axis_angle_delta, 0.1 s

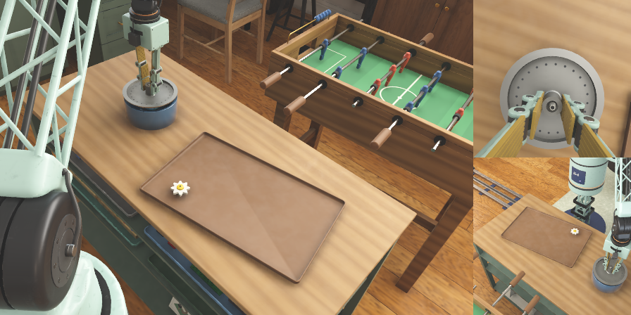R 692 600 126, -1 -1 -100, 14 -99 0, 31. Camera -12 -365 932, 57 45 -69, 68 -73 8

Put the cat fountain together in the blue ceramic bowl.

position: 0.0 0.0 -1.2; rotation: 0.65 -0.76 0.01 0.7; gripper: 0.0
